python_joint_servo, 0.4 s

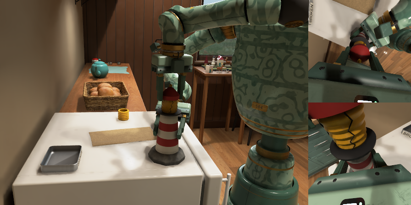R joints 46 47 -77 112 5 -34 70, 492 -88 88, 70 57 -43, 63 -77 1, 63. L joints 105 -10 -108 60 137 -93 171, 484 -95 204, 0 -1 -100, -97 24 0, 55. Torso joints 387. Base. Camera 983 482 421, -58 -76 -30, -80 60 4
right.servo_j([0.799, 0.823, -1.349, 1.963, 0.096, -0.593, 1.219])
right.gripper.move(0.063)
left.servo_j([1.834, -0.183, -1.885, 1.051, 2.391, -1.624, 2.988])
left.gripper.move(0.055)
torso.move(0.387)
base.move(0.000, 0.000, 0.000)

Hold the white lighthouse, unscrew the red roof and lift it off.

right.servo_j([0.797, 0.822, -1.352, 1.961, 0.098, -0.595, 1.218])
right.gripper.move(0.053)
left.servo_j([1.729, -0.165, -1.711, 1.034, 2.273, -1.781, 2.179])
left.gripper.move(0.072)
